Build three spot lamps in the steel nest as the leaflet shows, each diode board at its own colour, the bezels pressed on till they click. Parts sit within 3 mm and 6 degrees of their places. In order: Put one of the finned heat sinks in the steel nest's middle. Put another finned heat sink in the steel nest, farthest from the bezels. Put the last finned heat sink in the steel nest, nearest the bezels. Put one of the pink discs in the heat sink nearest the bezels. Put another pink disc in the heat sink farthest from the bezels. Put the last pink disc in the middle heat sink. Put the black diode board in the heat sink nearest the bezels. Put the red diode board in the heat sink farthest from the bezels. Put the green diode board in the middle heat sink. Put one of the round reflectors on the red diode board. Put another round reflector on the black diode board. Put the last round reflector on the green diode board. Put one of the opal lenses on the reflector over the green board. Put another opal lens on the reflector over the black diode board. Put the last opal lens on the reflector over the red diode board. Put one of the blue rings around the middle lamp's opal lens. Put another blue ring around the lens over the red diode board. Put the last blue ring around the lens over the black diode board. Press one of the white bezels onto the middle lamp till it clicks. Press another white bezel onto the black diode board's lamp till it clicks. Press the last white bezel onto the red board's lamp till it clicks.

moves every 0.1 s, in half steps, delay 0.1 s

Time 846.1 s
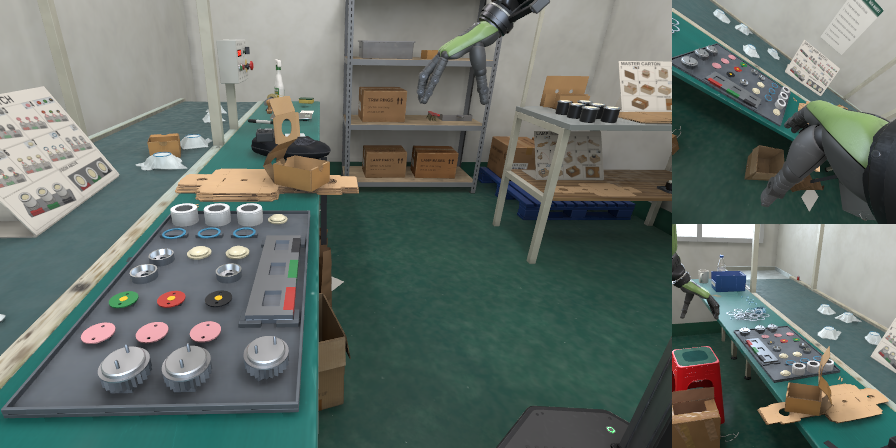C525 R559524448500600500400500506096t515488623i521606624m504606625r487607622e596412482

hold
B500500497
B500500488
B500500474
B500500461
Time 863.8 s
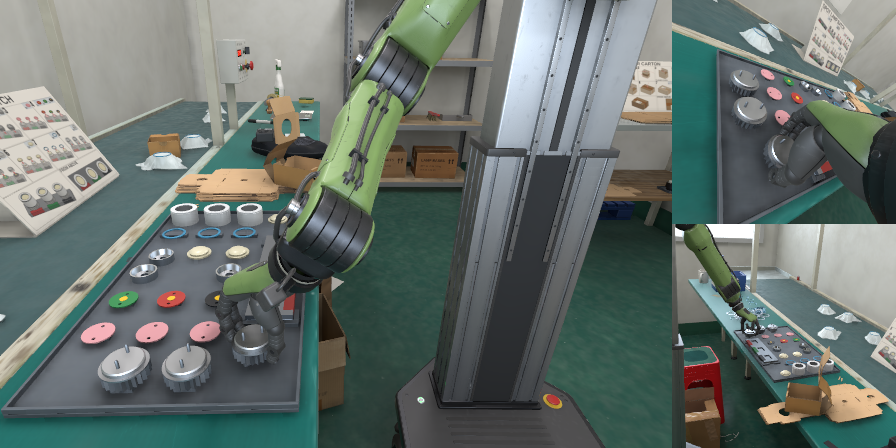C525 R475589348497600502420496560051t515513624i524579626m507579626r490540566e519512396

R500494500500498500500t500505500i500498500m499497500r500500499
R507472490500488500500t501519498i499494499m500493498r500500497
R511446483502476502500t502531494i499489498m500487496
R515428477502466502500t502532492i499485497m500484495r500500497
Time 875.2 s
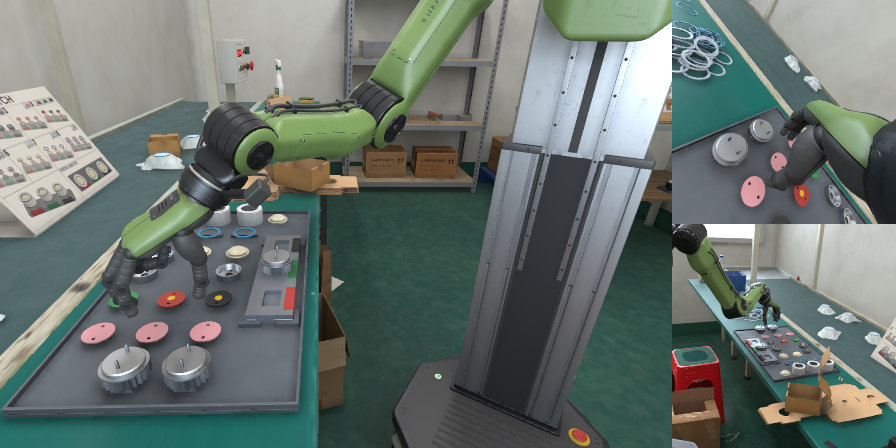C525 R444576346494600503411496455064t515507625i523586626m506586625r490540566e515524410

R465520450
R479510477498498500500
R492504494
hold
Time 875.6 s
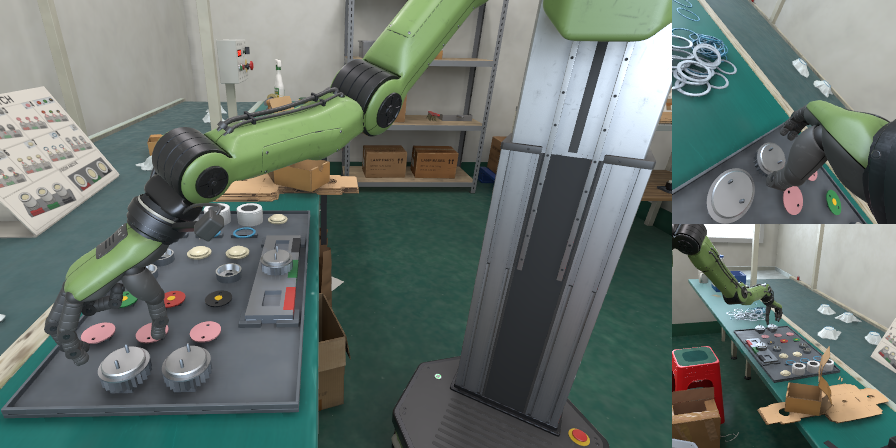C525 R438579337496600501412497453064t515507625i523586626m506586625r490540566e512518401

hold
hold
hold
R500500502
hold
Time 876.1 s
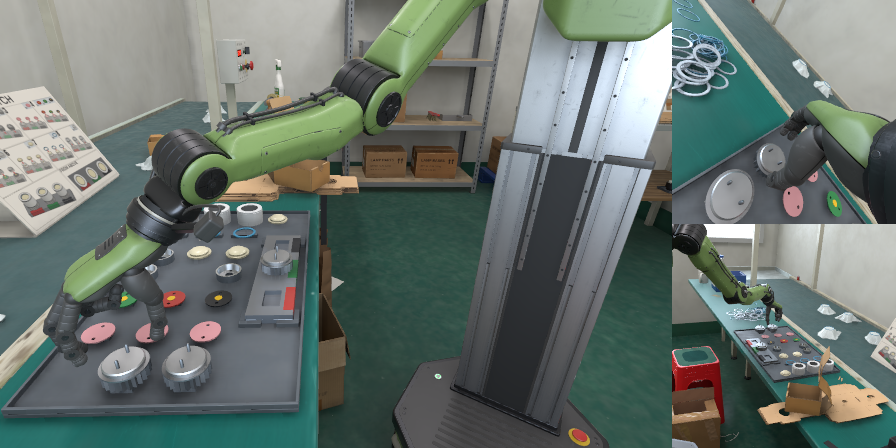C525 R438579337496600500412497453064t515507625i523586626m506586625r490540566e512519401

hold
hold
R500520500498500500500
R500538498498500498500
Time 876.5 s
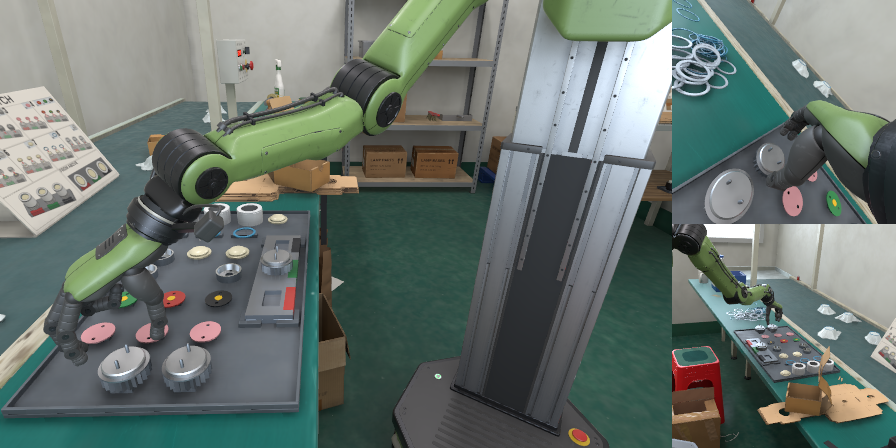C525 R438581337496600500412496453064t515507625i523586626m506586625r490540566e512518401

R500542498
R498534498498500498500t500503500i500497500m500496500
R500526500t500504500i500496500m500495500
R500512500i500496500m500495500
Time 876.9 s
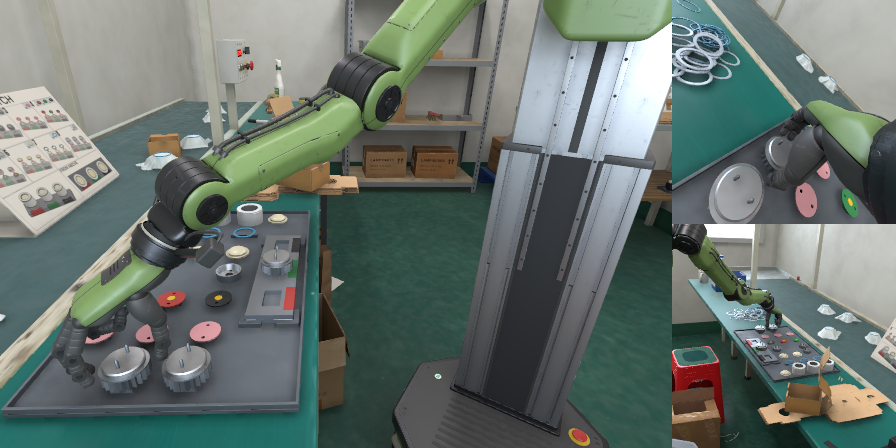C525 R438589336498600499412497453059t515509625i523584626m506583625r490540566e511515396

R500504502t500504500i500496500m500495500
Rt500504500i500495500m500495500
R500500500t500504500i500495500m500495500
Rt500504500i500495500m500501500
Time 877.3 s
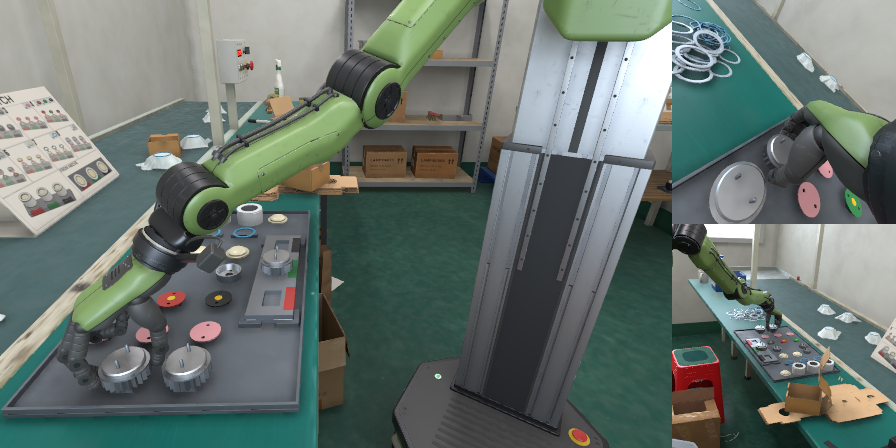C525 R438589337498600499412497453051t515513625i524579626m506578625r490540566e511515396

R502496500t500506499i500497499m500497499
R506472504502500502500t501518497i499492499m500492498r500500497
R510444509502500504500t502529493i499486497m499486496
R525438524504500504500t502531493i499484497m499485496r500500497
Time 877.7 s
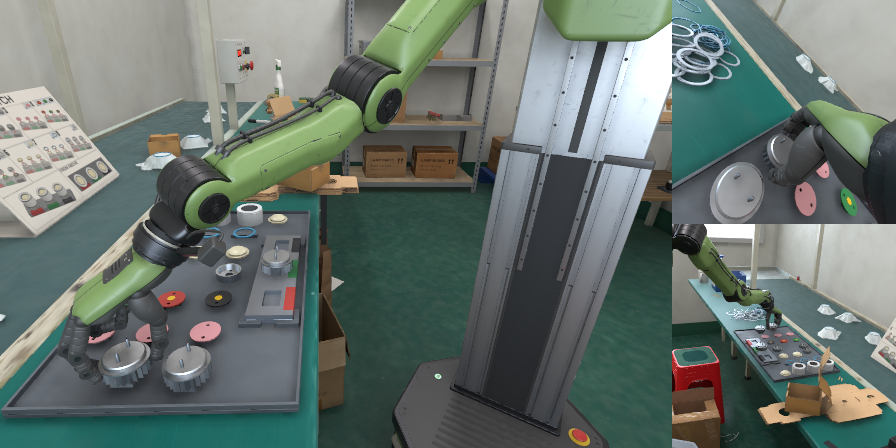C525 R439583337496600500412497453048t515515624i524578625m506578625r490540564e512519401

R544448541504500504500t502532492i499482497m500483496r500500497
R557462554502500504500r500500497
R570480564502500504500m500484496r500500497
R580500573500500502500r500500497
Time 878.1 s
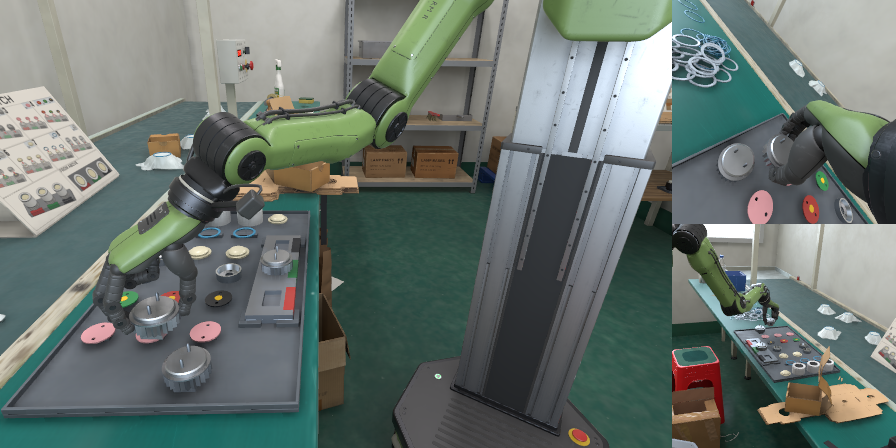C525 R450575349493600501412494453047t515515624i524577625m507577625r490540560e519529419

R584516577
R581524579r500501497
R580530577498500496500
R576532571498500496500
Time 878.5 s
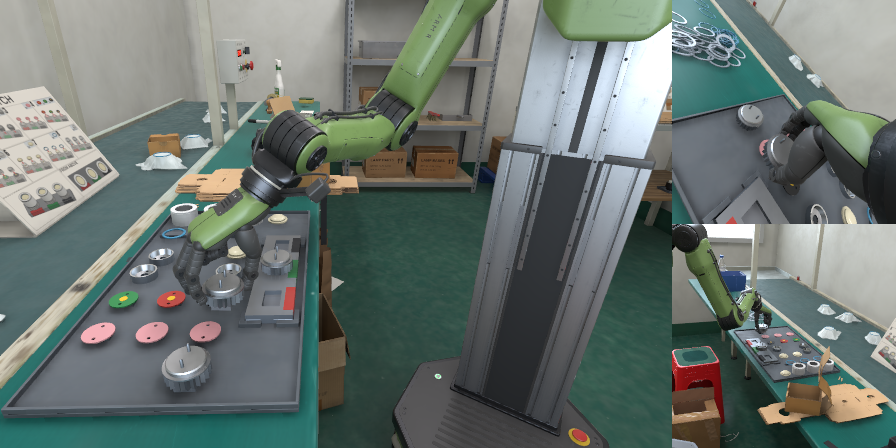C525 R467579365493600500412494453047t515515624i524577625m506577625r490541557e528534441

R563530558498498496500t503532492r500501499
R546522541498500496500
R525512520
hold
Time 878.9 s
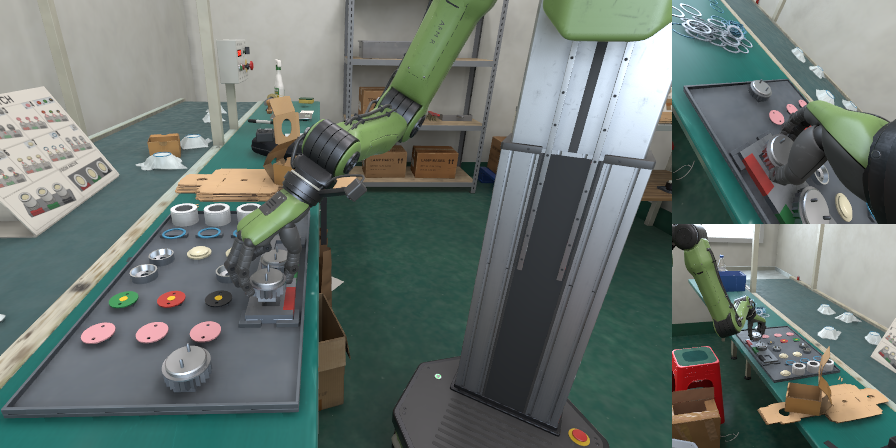C525 R476583375495600499412495453047t515515624i524577625m506577625r490542556e534533453

hold
hold
hold
hold
R500504502502500498500
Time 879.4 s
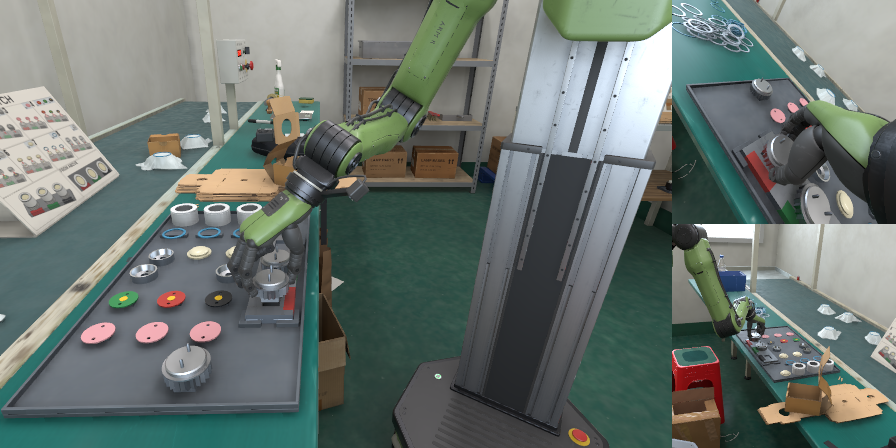C525 R477583375496600499412496453047t515515624i524577625m506577625r490542556e534533453

R500508502504500498500
R500510500
R500510500
R500512500500500498500t504533492i497483497r500501500
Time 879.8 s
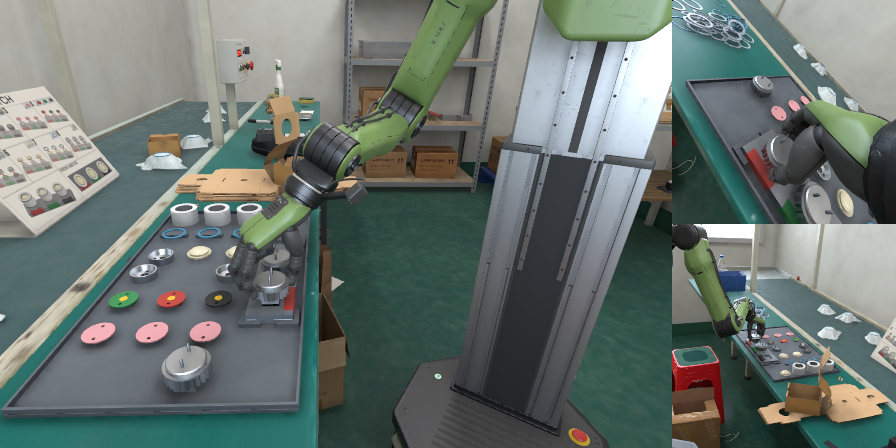C525 R476585375496600501412497453047t515515624i524577625m506577625r490542556e534533452

R500512500t504531492i497484497m499485496
R500508500t501515498i499492499m500493498
Rt499500500i501500500m501500500r500499500
Rt499498500i501501500m501502500
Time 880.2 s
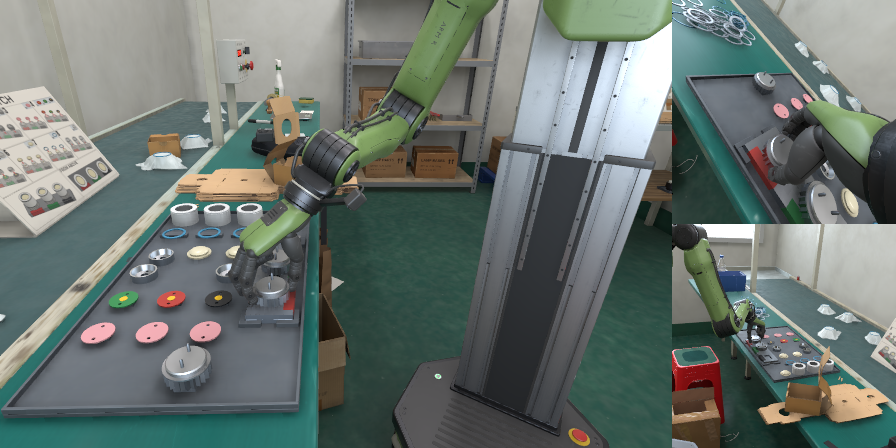C525 R476587375497600501412498453048t517514624i524578625m506577625r490543556e534534452

Rt499498500i501503500m500503500
Rt499497500i500504500m500504500
Rt499492500i500508500m500508500r500499503
Rt499494500m500507500r500499505
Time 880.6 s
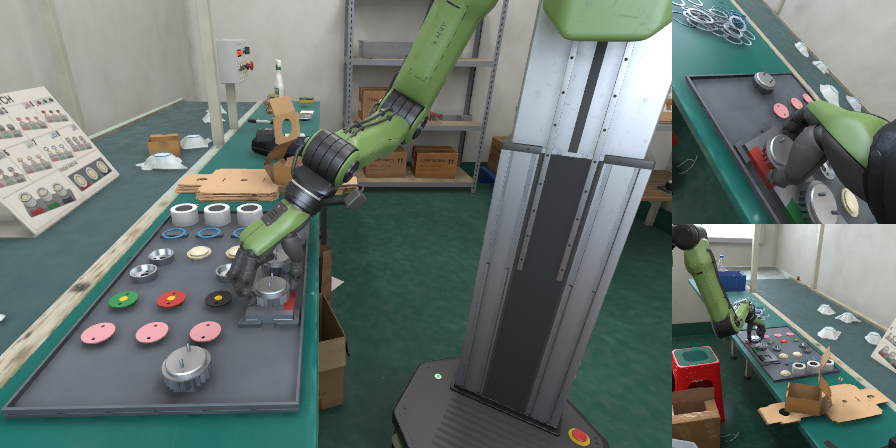C525 R476587375497600501412498453055t516511625i525582626m507581625r490542556e534534452

Rr500499507
Rt500500499i499501500r500499506
Rt500501500r500499505
Rr500500503
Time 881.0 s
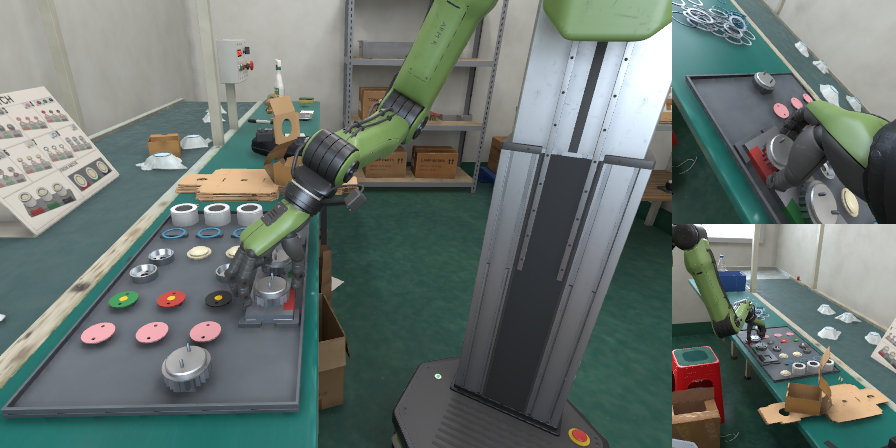C525 R476587375497600501412498453065t515506624i524587626m507587625r490540564e534534452

hold
hold
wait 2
R498470502500504502500
R492442508500508504500
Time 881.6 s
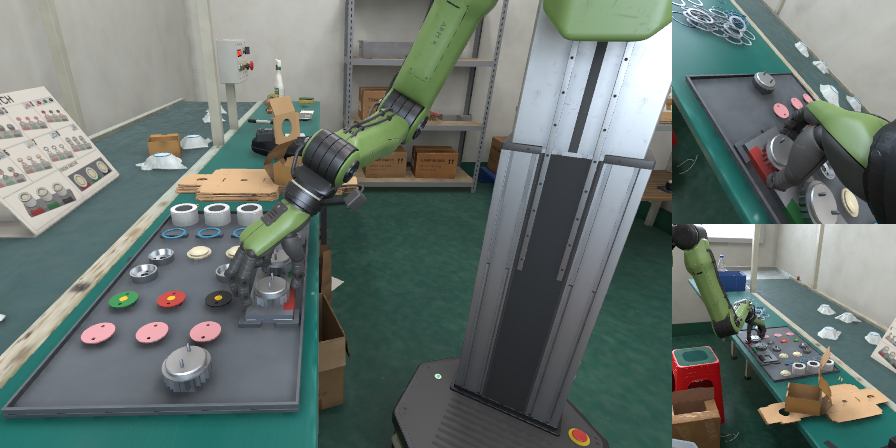C525 R476587375497600501411498453065t515507625i523587626m507587625r490540566e534533452

R479428517500518504500
R466434526500528502500
R458446530500534500500
R456462531500536500500
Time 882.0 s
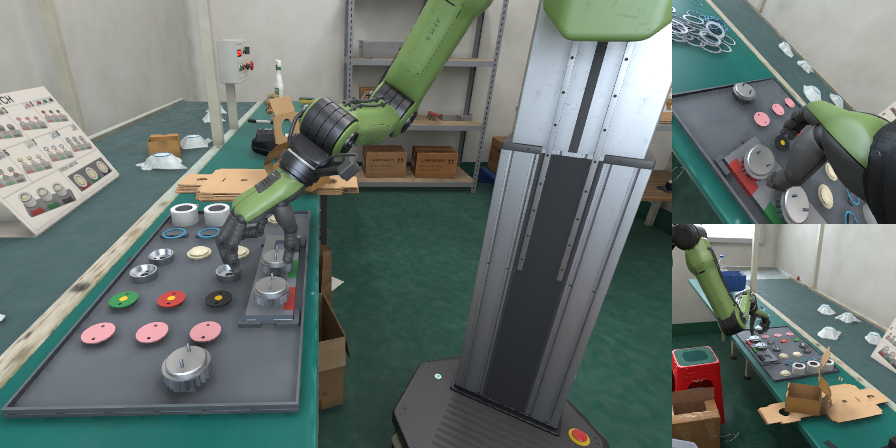C525 R471573379495600501405495468065t515507625i523587626m507587625r490540566e526529455

R456472533500536500500
R458478536500536500500
R456482533500536500500
R456486533500536502500
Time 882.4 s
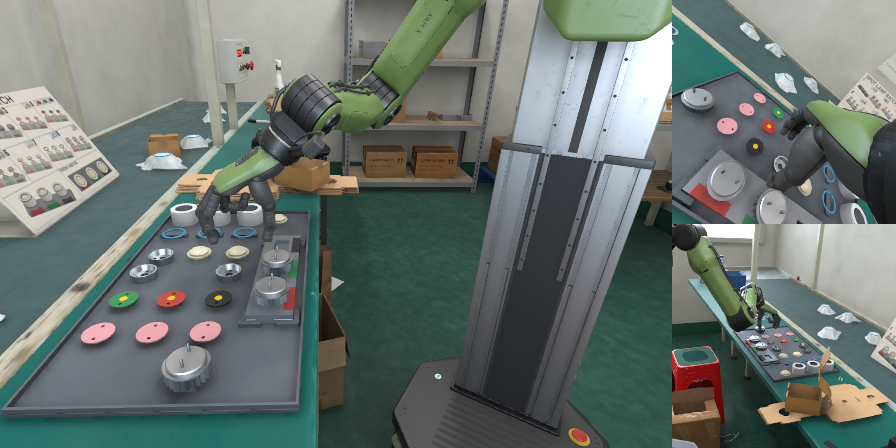C525 R462567386495600502400495494065t515507625i523587626m507587625r490540566e519525454

R456490533500536502500
R456490535500536502500
R458492534500536502500
R458494534500536502500
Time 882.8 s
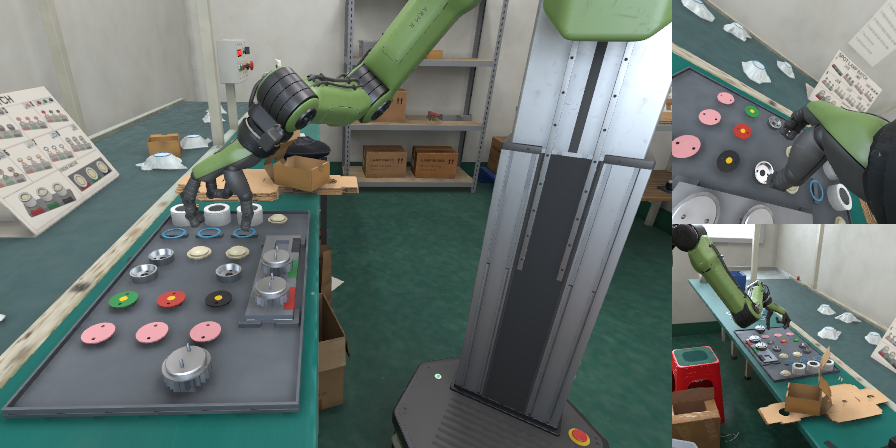C525 R453565393495600503402494520065t515507625i523587626m507587625r490540566e514522452

R458496534500536500500
R458496534502536500500
R458496536500536502500
R458496536500536502500
